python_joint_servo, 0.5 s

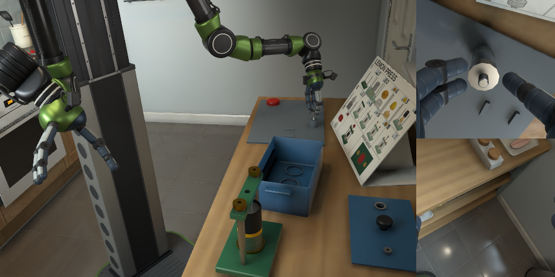R joints 33 -11 135 41 -105 53, 456 -354 333, 67 -24 -71, 1 -95 32, 126, tips 0 -75 146, 12 74 147, -12 74 147. L joints 60 16 69 40 -91 78, 381 594 88, 3 2 -100, 77 -64 1, 34, tips 0 25 145, 12 -26 146, -12 -26 146. Torso joints 827. Base. Camera 1102 -579 707, -67 58 -47, 69 72 -9
right.servo_j([0.585, -0.193, 2.357, 0.720, -1.837, 0.920])
right.gripper.move(0.126)
right.move_thumb(0.000, -0.075, 0.146)
right.move_index(0.012, 0.074, 0.147)
right.move_middle(-0.012, 0.074, 0.147)
left.servo_j([1.047, 0.274, 1.210, 0.701, -1.583, 1.364])
left.gripper.move(0.034)
left.move_thumb(0.000, 0.025, 0.145)
left.move_index(0.012, -0.026, 0.146)
left.move_middle(-0.012, -0.026, 0.146)
torso.move(0.827)
base.move(0.000, 0.000, 0.000)

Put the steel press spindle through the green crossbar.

left.servo_j([1.046, 0.302, 1.140, 0.699, -1.572, 1.357])
left.gripper.move(0.037)
left.move_thumb(0.000, 0.026, 0.146)
left.move_index(0.012, -0.025, 0.147)
left.move_middle(-0.012, -0.025, 0.147)
